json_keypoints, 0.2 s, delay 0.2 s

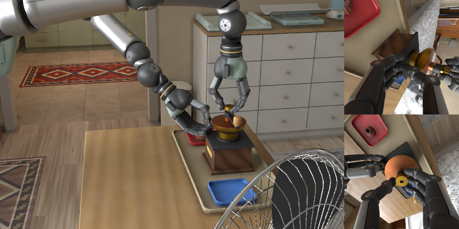R 667 -339 192, 0 0 -100, 70 -71 0, 22, tips 0 -20 145, 23 15 146, 0 20 147, -23 15 146. L 630 -274 104, 49 -63 -61, 37 -48 80, 0, tips 0 12 142, 23 -3 146, 0 -1 144, -23 -3 146. Base. Camera -12 -1372 663, 40 83 -38, 90 -44 -1
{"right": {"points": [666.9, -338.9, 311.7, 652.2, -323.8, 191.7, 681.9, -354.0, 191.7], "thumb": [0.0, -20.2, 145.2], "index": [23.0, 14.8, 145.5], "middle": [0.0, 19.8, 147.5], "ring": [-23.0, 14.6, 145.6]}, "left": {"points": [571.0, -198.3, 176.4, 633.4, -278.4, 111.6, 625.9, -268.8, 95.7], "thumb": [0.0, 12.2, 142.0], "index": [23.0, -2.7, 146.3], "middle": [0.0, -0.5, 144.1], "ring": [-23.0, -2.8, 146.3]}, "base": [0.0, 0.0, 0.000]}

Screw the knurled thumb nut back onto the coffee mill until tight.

{"right": {"points": [667.4, -340.1, 309.7, 649.6, -321.7, 189.7, 685.6, -358.5, 189.7], "thumb": [0.0, -26.3, 144.9], "index": [23.0, 20.8, 145.5], "middle": [0.0, 25.6, 146.5], "ring": [-23.0, 21.1, 145.6]}, "left": {"points": [571.9, -197.7, 166.5, 634.6, -278.0, 102.1, 626.2, -267.1, 84.3], "thumb": [0.0, 9.9, 142.0], "index": [23.0, -2.6, 146.3], "middle": [0.0, -10.4, 147.5], "ring": [-23.0, -2.6, 146.4]}, "base": [-0.1, 0.0, 0.000]}
